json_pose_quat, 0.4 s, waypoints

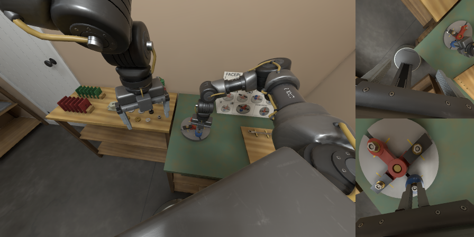R 461 -326 64, 0 0 -100, -63 -78 -1, 13. L 384 -45 389, 0 0 -100, 0 -100 0, 110. Base. Camera 121 -31 674, 60 -26 -76, -40 -92 0
{"right": {"position": [0.461, -0.326, 0.064], "rotation": [0.003, -0.943, 0.332, 0.000], "gripper": 0.013}, "left": {"position": [0.384, -0.045, 0.389], "rotation": [0.001, 1.000, 0.000, 0.000], "gripper": 0.110}, "base": [0.000, 0.000, 0.000]}

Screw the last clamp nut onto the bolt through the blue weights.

{"right": {"position": [0.460, -0.326, 0.064], "rotation": [-0.001, -0.718, 0.696, 0.000], "gripper": 0.010}}
